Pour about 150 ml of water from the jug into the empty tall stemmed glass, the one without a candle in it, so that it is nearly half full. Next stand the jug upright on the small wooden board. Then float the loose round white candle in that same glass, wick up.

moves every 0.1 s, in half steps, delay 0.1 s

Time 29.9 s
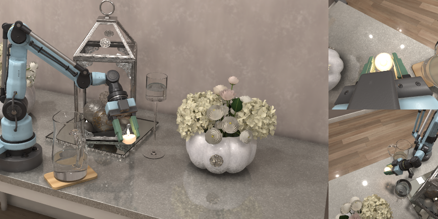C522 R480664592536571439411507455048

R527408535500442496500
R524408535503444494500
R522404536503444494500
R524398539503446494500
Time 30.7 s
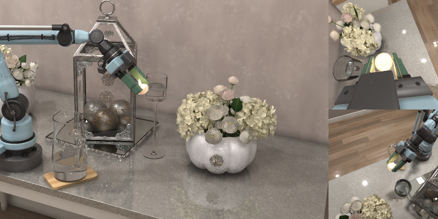C522 R489625608571568484466513407048

R534452593491456517500
R533478594489462520500
R526496586489470522500
R519504565492480518500
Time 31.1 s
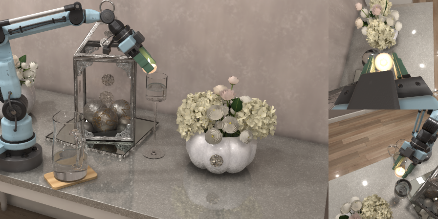C522 R495614625566575500494505400048

R510506542493486513500
R505504520
hold
hold
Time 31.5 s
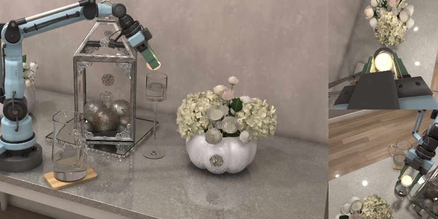C522 R498615635559581503505500400048

hold
R502504499
R506508499
R511514499
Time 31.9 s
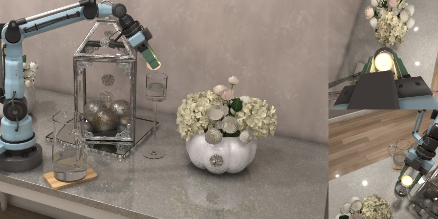C522 R498615635559581503505500400048

R513520499
R512522500
R509520500
R506518499
